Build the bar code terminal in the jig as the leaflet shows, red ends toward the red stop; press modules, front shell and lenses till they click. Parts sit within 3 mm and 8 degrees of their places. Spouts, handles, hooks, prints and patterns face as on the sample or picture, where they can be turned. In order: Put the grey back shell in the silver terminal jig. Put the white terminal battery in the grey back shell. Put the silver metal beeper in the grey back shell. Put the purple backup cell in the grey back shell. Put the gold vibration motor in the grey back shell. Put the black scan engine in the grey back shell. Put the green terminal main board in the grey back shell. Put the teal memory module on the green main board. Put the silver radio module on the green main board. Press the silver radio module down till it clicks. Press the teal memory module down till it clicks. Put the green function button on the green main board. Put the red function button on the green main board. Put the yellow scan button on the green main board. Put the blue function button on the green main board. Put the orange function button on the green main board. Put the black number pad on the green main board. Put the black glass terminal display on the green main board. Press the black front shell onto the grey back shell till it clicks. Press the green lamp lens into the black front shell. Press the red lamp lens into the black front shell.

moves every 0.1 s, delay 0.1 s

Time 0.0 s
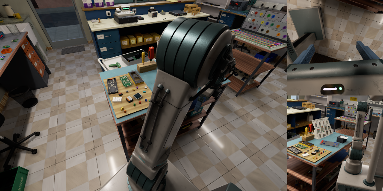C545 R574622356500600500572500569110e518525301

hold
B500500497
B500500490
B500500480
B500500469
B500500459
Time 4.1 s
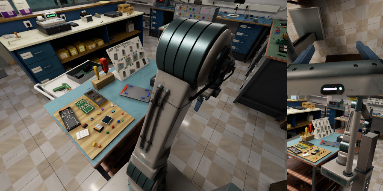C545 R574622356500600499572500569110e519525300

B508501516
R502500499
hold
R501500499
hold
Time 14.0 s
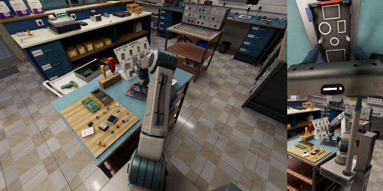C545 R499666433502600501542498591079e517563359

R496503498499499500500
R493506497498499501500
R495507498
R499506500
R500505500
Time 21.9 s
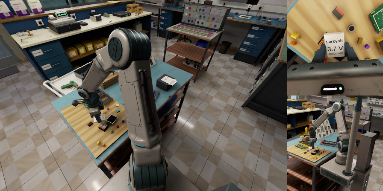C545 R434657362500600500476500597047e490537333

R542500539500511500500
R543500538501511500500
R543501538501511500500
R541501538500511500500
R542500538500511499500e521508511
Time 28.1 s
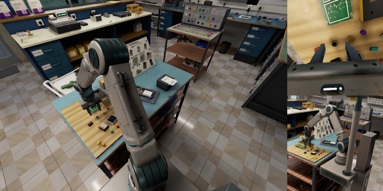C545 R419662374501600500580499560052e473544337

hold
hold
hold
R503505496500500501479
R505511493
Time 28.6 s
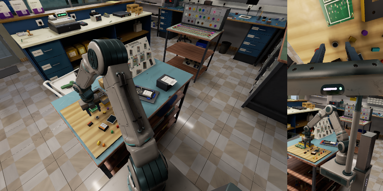C545 R419663374501600500580499560052e472545337

R505514493
R503515495
R502514498
R501512500
R500509500
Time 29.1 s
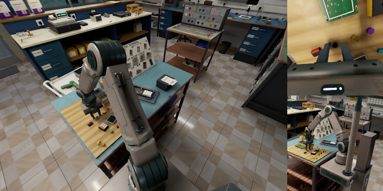C545 R421670371500600500580500559031e470546338

R500505500
R500502500
hold
hold
hold
R500500500500500500485
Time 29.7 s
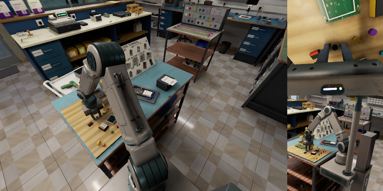C545 R421672371500600500580500560031e469548339

hold
hold
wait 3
R500496500
R501490500
R504481503500502500500
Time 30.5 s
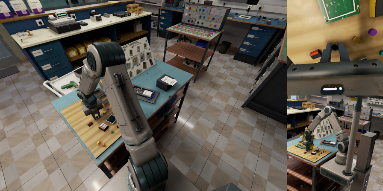C545 R421672371500600500580500560019e469547339

R510472509500504500500
R519471519500507500500
R530478531500511500500
R537487538500513500500
R540494540500514500500
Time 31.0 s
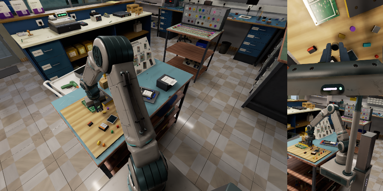C545 R429659379500600500586500551019e477542336

R540497539500515500500e520505513
R541500539500515500500
R541501540500515500500
R540501540500514500500
R540501540501514500500
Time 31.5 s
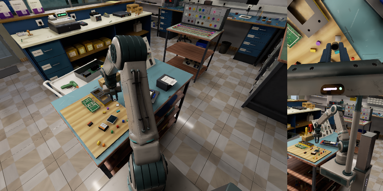C545 R451658400500600500597500525019e487544342

R540501540501515500500
R540502540500515500500
R540503540500514499500
R537505537500513500500
R533508532501512500500
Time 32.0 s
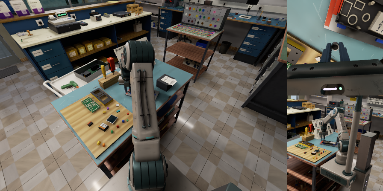C545 R472659421500600499600500499019e495552351

R525510524501509500500
R515512515501506500500
R507509507
R502504502
hold
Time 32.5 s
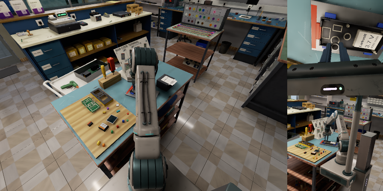C545 R484664433500600500599500484019e498560358

hold
hold
R500505501499500499500e502505503
R500510501
R500513501
R500511500
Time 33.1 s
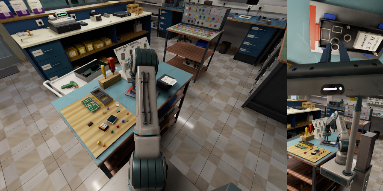C545 R484666433501600500599499484019e499562359

R500508500
R500505500
R500503500
R500502500
R500503500
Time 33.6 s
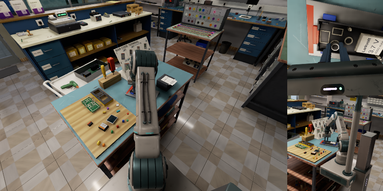C545 R484670433501600500599499484019e499564361

R500504500
hold
hold
R500502500500500499510
R500502500500500499506
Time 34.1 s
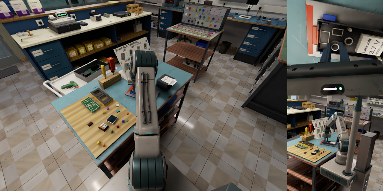C545 R484670433501600500599499484019e499564361

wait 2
R500501500
R500500500
R500497500
R500491500
R496483497
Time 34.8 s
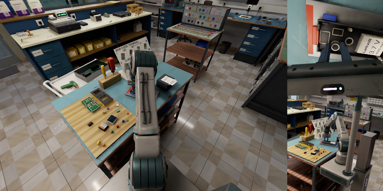C545 R484670433502600500599498484025e498564361

R488475491500499500500
R477474482500497500500
R466480473500494500500
R459487467500493500500
R457493465499493500500
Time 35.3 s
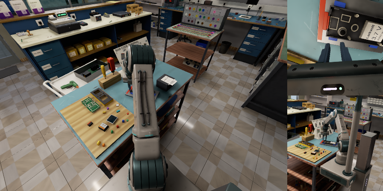C545 R475660426501600500599499489025e494555354

R457496465499493500500
R457498466500493500500
R457499465500493500500e485490486
R457501465500493501500
R460504468499494501500
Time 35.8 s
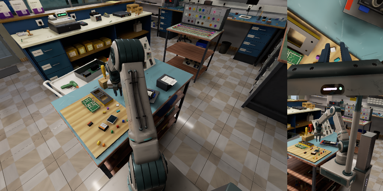C545 R451657408502600500600498502025e485547345

R464506471499495500500
R473509478500496500500
R485510487500497500500
R494509494
hold
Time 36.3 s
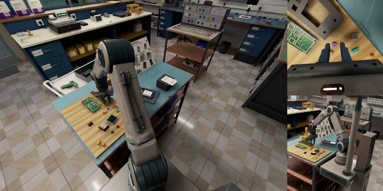C545 R435661395501600500599499511025e477546342

hold
hold
hold
R500505496
R500511492501500501500
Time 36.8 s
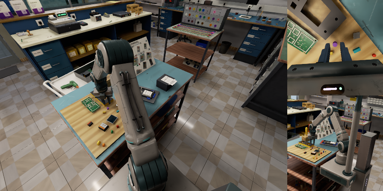C545 R435662394501600500599499511025e476547342

R500515492
R501515494
R501514497
R500512499
R500509500
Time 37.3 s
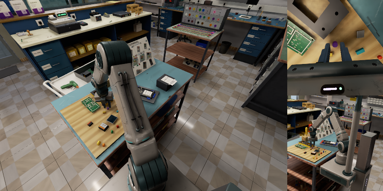C545 R435669391500600501599500511025e475548343

R500505500
R500502500
hold
hold
R500500500500499500485
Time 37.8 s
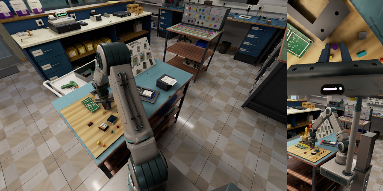C545 R435672391500600501599500511025e474550344

hold
R500500500500500500500
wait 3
R500497500
R500491500
R504482502
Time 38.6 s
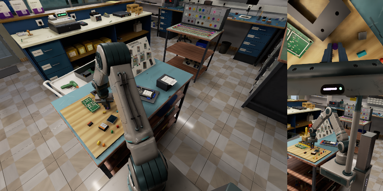C545 R435671391500600501599499511014e474550344

R510472507
R521471515
R532477524
R541487531
R544493534e525504512
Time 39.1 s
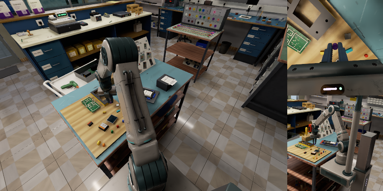C545 R443659397500600501599500512014e481545341

R545498533e525508515
R544500533
R544501532500501499500
R544501533
R544502533
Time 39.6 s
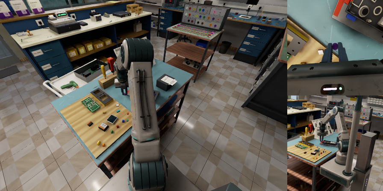C545 R467658414501600500599499511014e494548348

R544503533500500500500
R541506530
R536509526
R527511520
R516511512
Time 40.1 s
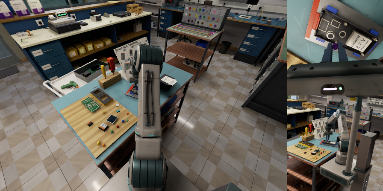C545 R489660431501600500599499511014e503558356

R507509505
hold
hold
hold
hold
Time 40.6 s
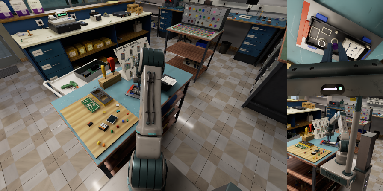C545 R494664434501600500599499511014e505561359

R499505500499501500500
R499509500
R499512500
R499511500
R500508500
R500504500
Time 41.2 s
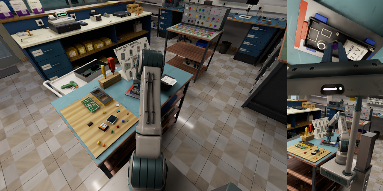C545 R493668434501600499600499510014e505564361

R500503500
R500503500
R500503500
R500503499
R500502499
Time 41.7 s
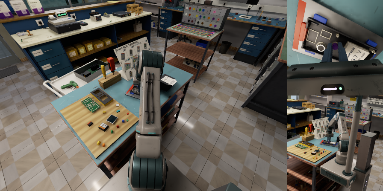C545 R493670434501600499600499510014e505565361

hold
hold
R500501500500500500510
R500501500500500500507
hold
hold
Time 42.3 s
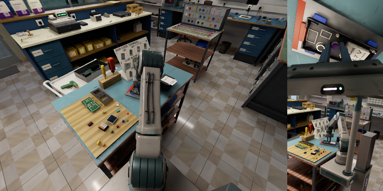C545 R493671434501600499600499510021e505565361

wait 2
R500496500
R500491500
R496484497
R491477493e500485490
R481475485
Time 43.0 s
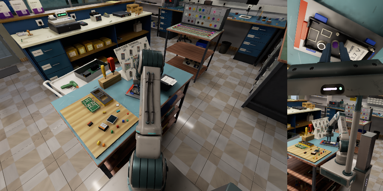C545 R493667433501600499600499510021e504563360

R470480476
R461487470
R459492468500501500500
R460496467
R459498468
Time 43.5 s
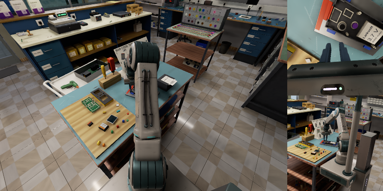C545 R477658421501600500600499509021e498551351

R458499468
R459499468
R460499467
R459499467e484493487
R459500467
